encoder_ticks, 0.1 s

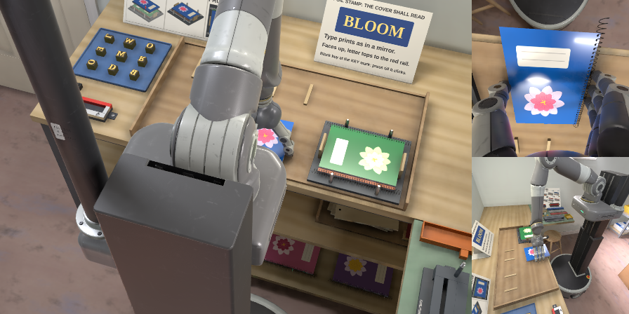R joints -4 63 1 115 0 2 -88, 475 42 33, 0 1 -100, -3 100 1, 150, tips 0 -88 176, 30 86 179, 0 86 178, -30 86 178. Torso joints 974. Base. Camera -469 -213 1303, 56 19 -81, 31 -95 -1
1999,2763,2059,3356,2048,2075,1042,150,0,-88,176,30,86,179,0,86,178,-30,86,178,974,0,0,2048

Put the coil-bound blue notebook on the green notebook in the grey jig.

1997,2765,2056,3343,2020,2084,1016,135,0,-67,182,30,75,182,0,74,181,-30,74,181,974,0,0,2048
